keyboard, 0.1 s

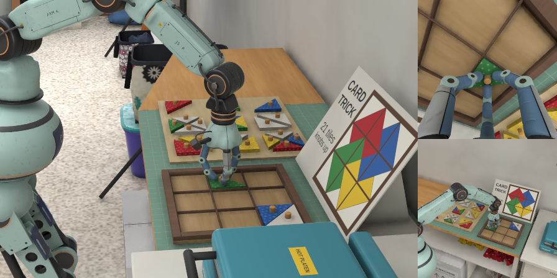R 45 806 1518, 0 100 0, -24 0 97, 22, tips 0 -18 146, 17 10 146, -17 9 146. Base. Camera 842, 1 42 91, 100 -2 0

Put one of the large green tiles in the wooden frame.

> z7
